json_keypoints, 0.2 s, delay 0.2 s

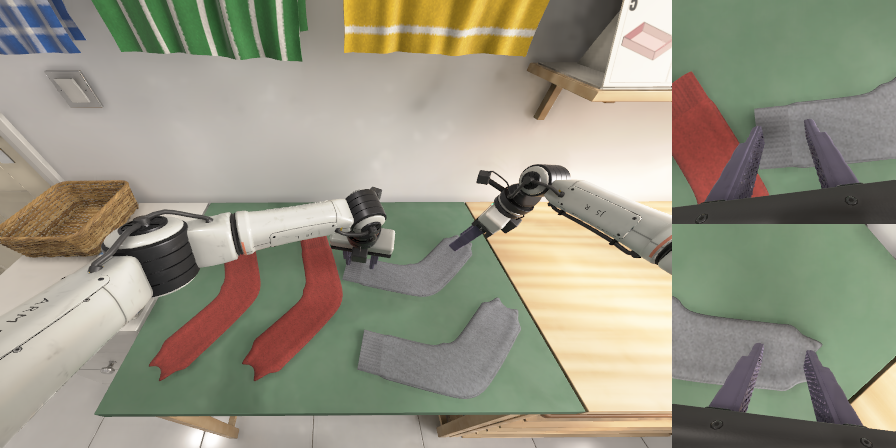R 612 -355 816, 23 20 -95, 66 -75 0, 50. L 538 -64 816, 30 -6 -95, -21 -98 0, 50. Base. Head 0 45. Camera 152 0 1341, 71 0 -71, 0 -100 0
{"right": {"points": [583.9, -379.3, 929.9, 588.5, -328.5, 815.7, 634.9, -381.0, 815.8]}, "left": {"points": [502.3, -56.8, 930.4, 531.2, -98.7, 816.3, 545.6, -30.2, 816.2]}, "base": [0.0, 0.0, 0.000], "head": [-0.001, 0.783]}

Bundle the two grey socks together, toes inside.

{"right": {"points": [584.1, -377.2, 917.5, 589.0, -326.4, 803.3, 635.3, -378.9, 803.4]}, "left": {"points": [504.6, -58.9, 917.9, 534.5, -100.3, 803.7, 548.9, -31.8, 804.2]}, "base": [-0.2, 0.0, 0.000], "head": [-0.003, 0.781]}
